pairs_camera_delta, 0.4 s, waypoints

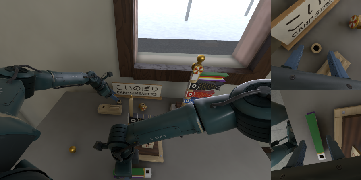R -29 290 471, 6 77 63, 1 -63 77, 48. L -128 39 792, 51 49 71, 43 57 -70, 56. Base. Camera 594, 0 -78 -63

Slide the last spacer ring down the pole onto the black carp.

R: position x=+0 y=+0 z=+0 | L: position x=+19 y=+34 z=+32 rotation rx=+0.0 ry=+0.3 rz=-0.4
